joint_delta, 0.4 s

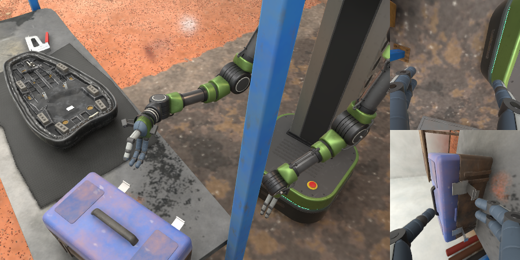R joints 16 27 73 104 -37 85, 823 -290 762, 85 33 -40, -37 -15 -92, 69, tips 0 -43 145, 12 43 146, -12 43 146. L joints -21 11 62 14 -111 21, 409 68 365, 0 0 -100, -100 0 0, 126, tips 0 75 145, 12 -74 147, -12 -74 147. Torso joints 343. Camera 1211 328 1679, -50 -44 -74, -66 75 0

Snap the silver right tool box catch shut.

R500501502497500504501t500500500i500501500m500501500 L500498505500497501500 T456
